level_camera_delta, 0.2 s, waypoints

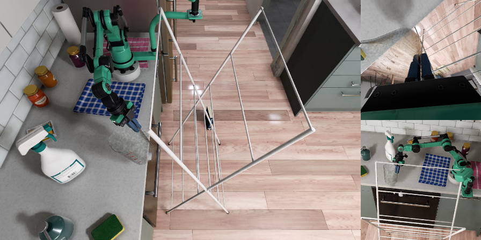R -148 586 357, 39 91 -12, 44 -7 89, 3. Camera 754, 0 83 55, 100 0 0

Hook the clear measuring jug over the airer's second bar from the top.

R538486525501500477497
